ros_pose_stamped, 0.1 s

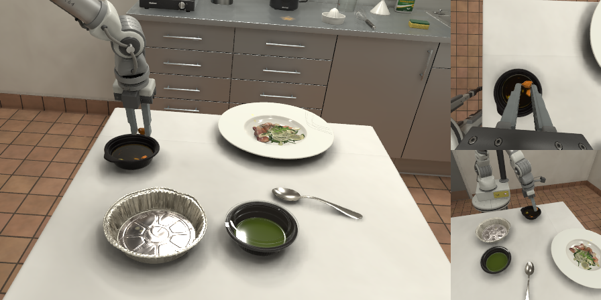R 432 286 78, 2 27 -96, 100 -8 0, 21. Camera 622 -560 555, 1 85 -52, 100 3 7
pose: {position: {x: 0.4322, y: 0.2863, z: 0.0782}, orientation: {x: -0.727, y: -0.673, z: -0.099, w: 0.091}}
gripper: {position: 0.0209}

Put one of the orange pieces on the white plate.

pose: {position: {x: 0.4629, y: 0.2983, z: 0.0878}, orientation: {x: -0.757, y: -0.626, z: -0.145, w: 0.118}}
gripper: {position: 0.0196}
